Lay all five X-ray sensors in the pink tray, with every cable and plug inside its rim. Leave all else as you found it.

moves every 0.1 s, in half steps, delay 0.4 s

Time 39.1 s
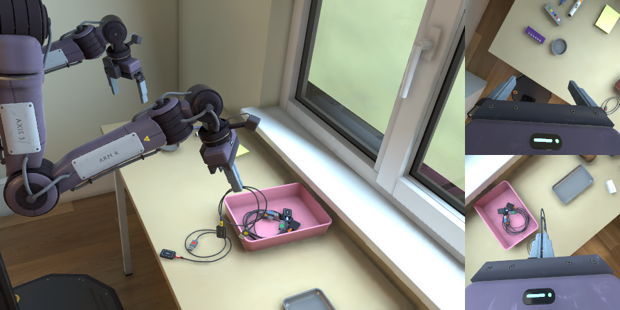C534 R521646442542590492492495400002e420630409 L432653549514599507585492448110e343632522

R552526547492472506500
R542550541490474514500
R534566531490474518500
R523572524490474518500
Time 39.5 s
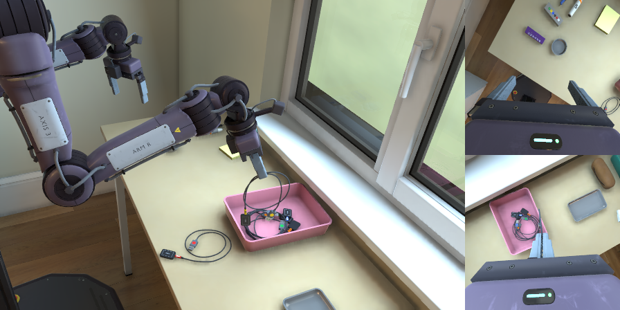C534 R534647452542591496510491401002e434629418 L432654549514599507585492448110e343632523

R512572519495474513500
R502566517500476508500
R487562528507484506500
R475562543511494505500
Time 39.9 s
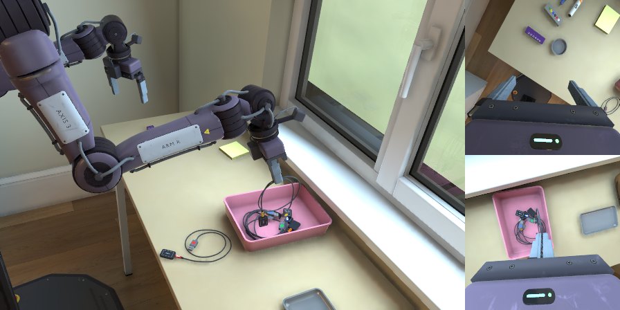C534 R542661459531595496532486406002e444626425 L432654549514599507585492448110e343632522

R469566554511498505500
R468568556511500505500
R471570551509500504500
R478570542505500503530e508496508
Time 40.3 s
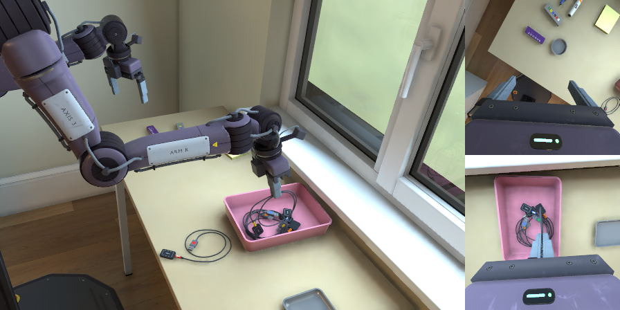C534 R541675466525597503544492410002e444626428 L432653549514599507585492448110e343631522

R483564529
R488550516
R492528506
hold
